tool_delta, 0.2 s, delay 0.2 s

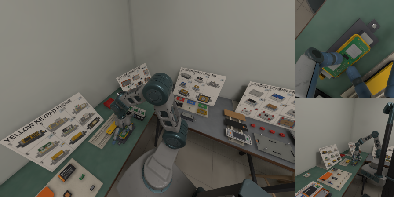R -167 669 386, 0 100 0, -89 0 46, 17, tips 0 -19 157, 123 0 139, 0 18 156, -123 0 139. Base. Camera 1555, 0 68 73, 100 0 0

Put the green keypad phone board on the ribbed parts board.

R501501503500500500503t500499501i501500499m500502501r499500499
